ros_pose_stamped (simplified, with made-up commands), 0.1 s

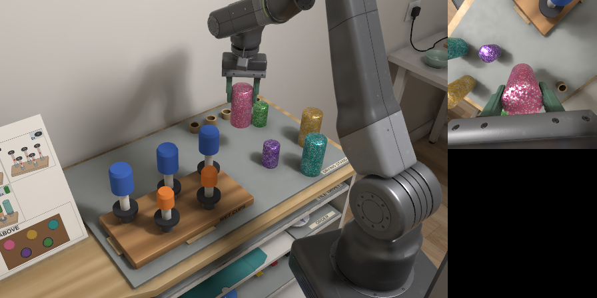R 578 93 189, 0 -1 -100, 34 94 0, 56. Base. Camera -401 497 839, 74 -27 -62, -32 -95 3
pose: {position: {x: 0.5779, y: 0.0930, z: 0.1889}, orientation: {x: 0.172, y: 0.985, z: -0.002, w: 0.001}}
gripper: {position: 0.0562}
base: {forward: 0.0000, left: 0.0000, turn_left: 0.000}

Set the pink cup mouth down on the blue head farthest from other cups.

pose: {position: {x: 0.5584, y: 0.1285, z: 0.2260}, orientation: {x: 0.172, y: 0.985, z: -0.002, w: 0.000}}
gripper: {position: 0.0548}
base: {forward: 0.0001, left: -0.0002, turn_left: 0.000}
